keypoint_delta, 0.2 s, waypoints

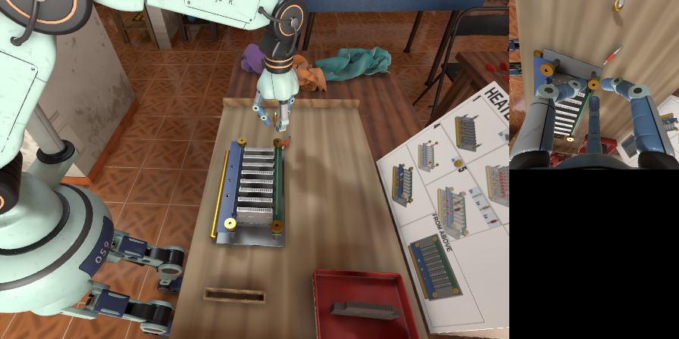R 43 428 512, 0 100 0, 97 0 -24, 26, tips 0 -21 147, 18 10 146, -18 11 146. Base. Camera 566, -3 77 64, 100 3 0

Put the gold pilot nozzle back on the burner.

R505514605494500496505500503t500501500i500500500m500501500 B500500500
